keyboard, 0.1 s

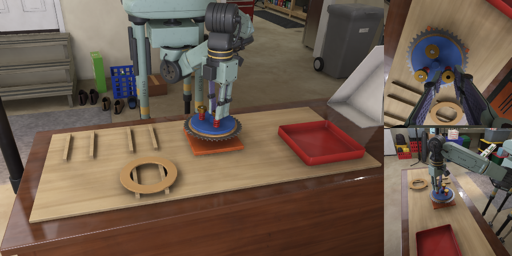R 74 391 784, 0 100 0, 67 0 -74, 25. Base. Camera 520, 0 50 87, 100 -1 0

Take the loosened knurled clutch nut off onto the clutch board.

> x9
